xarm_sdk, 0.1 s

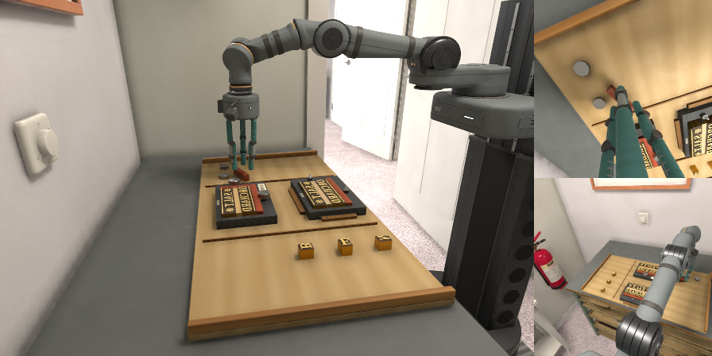R 740 -46 856, 3 1 -100, -92 -38 -3, 39. Base. Camera 800 899 1182, -13 -92 -37, -99 15 -3
arm.set_servo_cartesian([740.2, -45.9, 856.2, -178.3, -0.2, -67.6])
arm.set_gripper_position(260)
base.move(0.0, 0.0, 0.0)

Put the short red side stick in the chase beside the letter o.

arm.set_servo_cartesian([740.8, -45.9, 856.3, -178.1, -0.2, -67.8])
base.move(0.0, -0.1, 0.0)
